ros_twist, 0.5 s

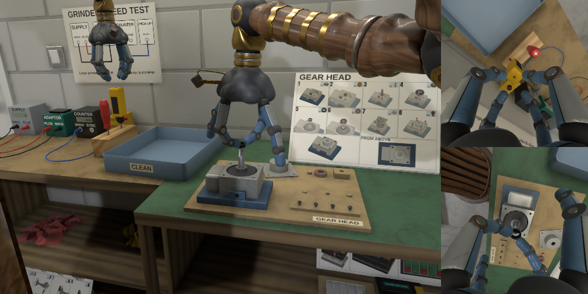R 533 -76 1007, -4 7 -100, 91 -42 -7, 17, tips 0 -18 163, 116 0 177, 0 19 162, -116 0 177. L 776 513 1131, 0 0 -100, -99 -16 0, 52, tips 0 36 179, 36 0 179, 0 -35 178, -35 0 179. Base. Camera -123 -333 1251, 85 41 -33, 42 -91 -4

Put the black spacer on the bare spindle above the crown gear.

right_twist: {linear: {x: 0.000, y: -0.003, z: -0.016}, angular: {x: 0.07, y: 0.04, z: 0.00}}
right_gripper: {position: 0.003}
right_thumb: {thumb_x: 0.000, thumb_y: 0.000, thumb_z: 0.000}
right_index: {index_x: 0.000, index_y: 0.000, index_z: 0.000}
right_middle: {middle_x: 0.000, middle_y: 0.000, middle_z: 0.000}
right_ring: {ring_x: 0.000, ring_y: 0.000, ring_z: 0.000}
left_twist: {linear: {x: 0.000, y: 0.000, z: 0.000}, angular: {x: 0.00, y: 0.00, z: 0.00}}
left_gripper: {position: 0.052}
left_thumb: {thumb_x: 0.000, thumb_y: 0.000, thumb_z: 0.000}
left_index: {index_x: 0.000, index_y: 0.000, index_z: 0.000}
left_middle: {middle_x: 0.000, middle_y: 0.000, middle_z: 0.000}
left_ring: {ring_x: 0.000, ring_y: 0.000, ring_z: 0.000}
cmd_vel: {linear: {x: 0.000, y: 0.000}, angular: {z: 0.000}}
